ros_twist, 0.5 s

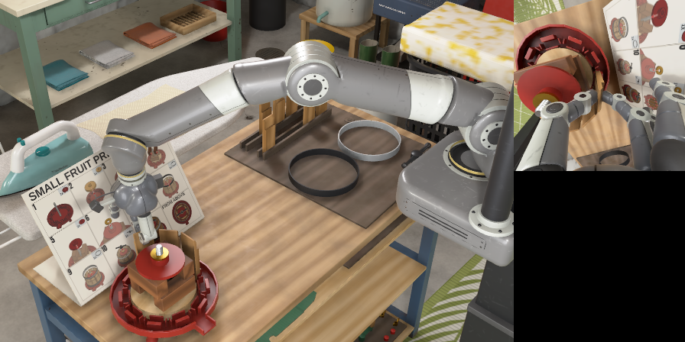R 586 518 174, 6 -7 -100, 96 -28 8, 2, tips 0 -14 176, 30 94 177, 0 12 178, -30 95 176. Base. Camera -435 1197 1266, 55 -57 -61, -72 -69 0

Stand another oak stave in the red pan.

twist: {linear: {x: -0.004, y: -0.009, z: -0.010}, angular: {x: 0.05, y: -0.02, z: 0.00}}
gripper: {position: 0.000}
thumb: {thumb_x: 0.000, thumb_y: -0.002, thumb_z: 0.001}
index: {index_x: 0.000, index_y: 0.000, index_z: 0.000}
middle: {middle_x: 0.000, middle_y: 0.005, middle_z: 0.002}
ring: {ring_x: 0.000, ring_y: 0.000, ring_z: 0.000}
cmd_vel: {linear: {x: 0.000, y: 0.000}, angular: {z: 0.000}}
